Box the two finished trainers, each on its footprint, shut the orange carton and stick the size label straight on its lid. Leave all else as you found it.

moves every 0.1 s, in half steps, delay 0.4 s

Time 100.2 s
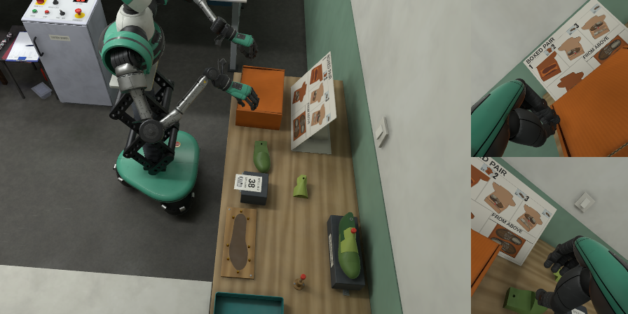C555 R529812535533594491591466476036t515521624i521572626m504572625r487573621l473575609e431807491 L534826624533594492409534523000t512459623i522453624m503450626r487449621l473447609e453791709

R500500500500500500500
Lt501499500
hold
L498500500
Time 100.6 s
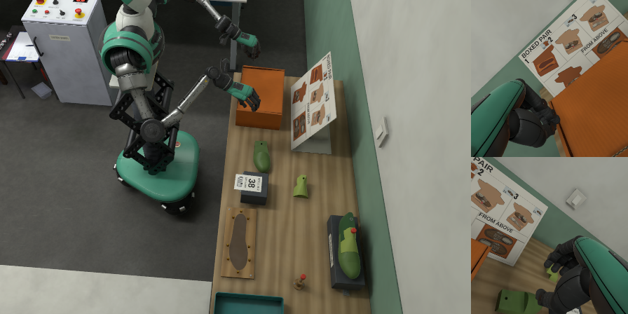C555 R529812534533594490590465473036t515521624i521572626m504572625r487573621l473575609e431807492 L536826624530595493408530524000t512459622i522453624m504450626r487449621l473447609e455791708

L496500500
Li500498500
Lt501499500
hold
hold
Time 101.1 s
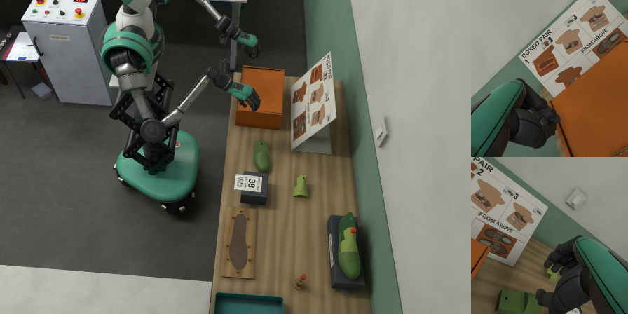C555 R530812534533594490590465473036t515521624i521572626m504572625r487573621l473575609e432807492 L535826624530595493408530524000t512459622i522453625m504450626r487449621l473447609e455791708

E494499
E473495
E441490
E409485
E390482
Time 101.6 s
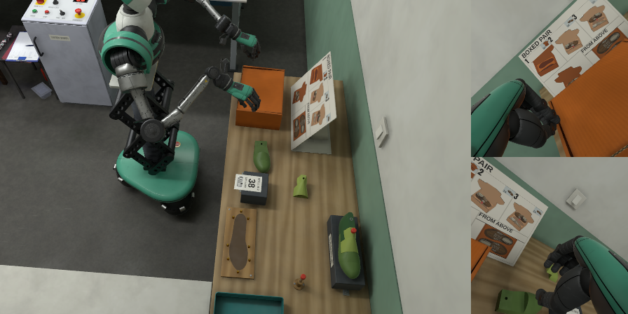C555 R530812534533594490590465473036t515521624i521572626m504572625r487573621l473575609e432807492 L535826624530595493408530524000t512459622i522453624m504450626r487449621l473447609e454791708

E393483
E419487
L498498501
hold
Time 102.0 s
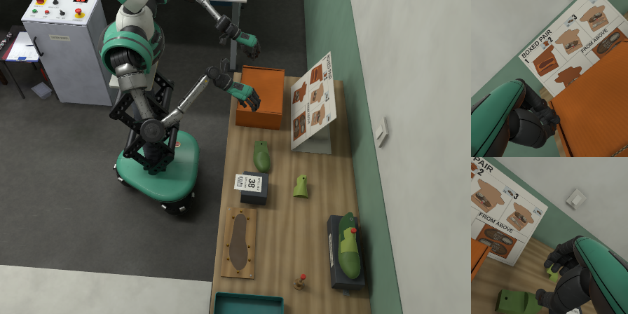C555 R530812534533594490590465473036t515521624i521572626m504572625r487573621l473575609e432807492 L535826624530595493408530524000t512459622i522453624m504450626r487449621l473447609e454791708

hold
L500500500
hold
hold
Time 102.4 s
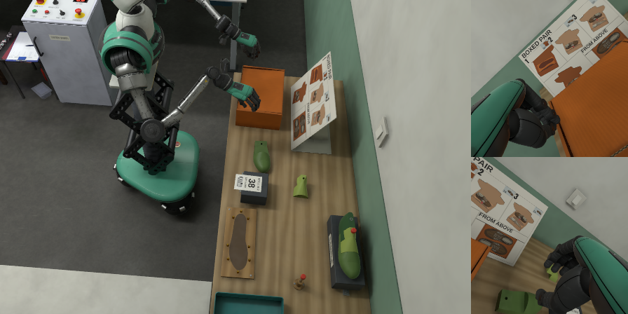C555 R530812534533594490590465473036t515521624i521572626m504572625r487573621l473575609e432807492 L535826624530595493408530524000t512459622i522453624m504450626r487449621l473447609e454791708

hold
B499498500
B496491500
B492481499
B488471499
B485464498
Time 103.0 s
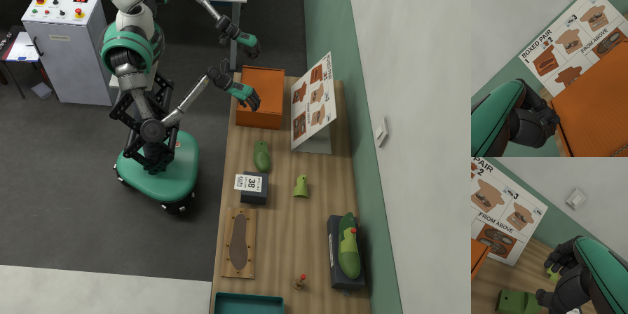C555 R530812534533594490590466473036t515521624i521572626m504572625r487573621l473575609e431807492 L535826624530595493408530524000t512459622i522453624m504450626r487449621l473447609e454791708

B482459498
B481457498
B482458498
B484462498
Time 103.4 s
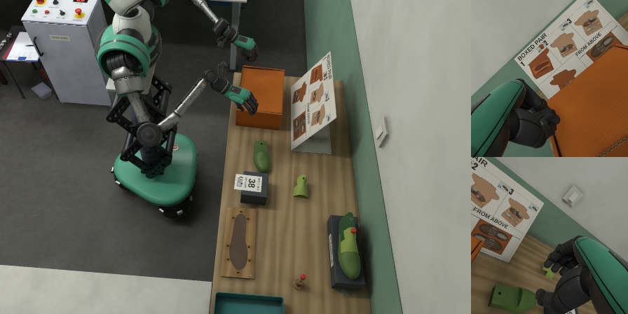C555 R525812524533594490590466473036t515521624i521572626m504572625r487573621l473575609e426807482 L530826614529595493408530524000t512459622i522453624m504450626r487449621l473447609e450791698

B486468499
B489476499
B494486499
hold
